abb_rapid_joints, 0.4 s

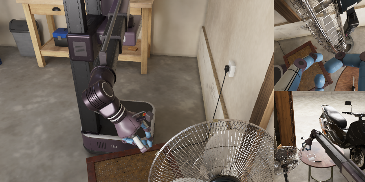R joints 84 254 229 37 -90 46, 297 -901 937, 60 7 -80, -50 -75 -44, 9, tips 0 0 147, 16 10 108, -16 10 108. Torso joints 653. Camera 331 -1451 1531, -11 82 -57, 99 13 0
MoveAbsJ [83.8,253.9,229.1,37.0,-90.0,46.3], vmax, fine, tool0;
g_MoveTo 9.3;
Set_thumb [0.0,-0.4,146.5];
Set_index [16.5,9.5,108.5];
Set_middle [-16.0,9.6,108.2];
Set_torso [653.2];

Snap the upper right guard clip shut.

MoveAbsJ [82.1,260.1,235.4,34.6,-89.0,47.7], vmax, fine, tool0;
g_MoveTo 9.6;
Set_thumb [0.0,-0.6,147.0];
Set_index [17.0,9.8,108.8];
Set_middle [-16.0,9.7,108.1];
